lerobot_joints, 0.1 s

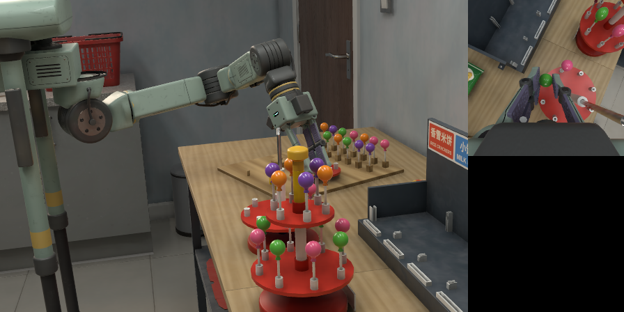R joints -21 94 72 103 92 75 161, 698 -364 168, 22 -49 -84, -91 -42 0, 22. Torso joints 616. Base. Camera 358 -1520 544, 14 95 -28, 98 -17 -6
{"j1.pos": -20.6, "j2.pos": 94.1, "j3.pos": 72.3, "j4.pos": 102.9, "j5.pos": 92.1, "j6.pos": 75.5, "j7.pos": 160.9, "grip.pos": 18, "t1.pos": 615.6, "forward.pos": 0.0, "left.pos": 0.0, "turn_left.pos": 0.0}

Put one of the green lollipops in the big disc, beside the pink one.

{"j1.pos": -21.6, "j2.pos": 92.3, "j3.pos": 73.4, "j4.pos": 104.6, "j5.pos": 93.8, "j6.pos": 73.4, "j7.pos": 160.5, "grip.pos": 15, "t1.pos": 615.6, "forward.pos": 0.1, "left.pos": -0.1, "turn_left.pos": 0.0}
